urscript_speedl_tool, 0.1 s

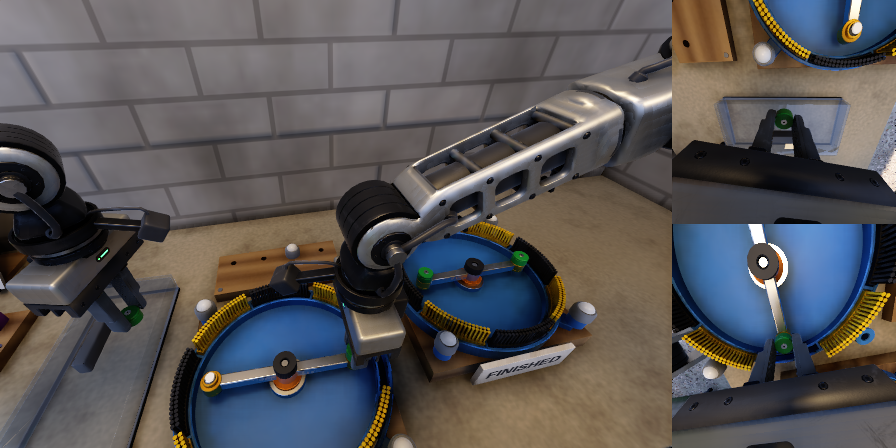R 26 364 193, -5 100 -1, -22 0 98, 24. L -272 322 220, 0 100 1, -5 1 -100, 24. Base. Camera 447, 0 62 78, 100 0 0

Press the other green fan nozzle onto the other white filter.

speedl(in_tool([0.000, 0.000, 0.000, 0.00, 0.00, 0.00]), a=5) # right
rq_move(255) # right
speedl(in_tool([-0.003, 0.010, -0.001, 0.00, 0.00, 0.00]), a=5) # left
rq_move(255) # left
set_base([0.000, 0.000, 0.00])
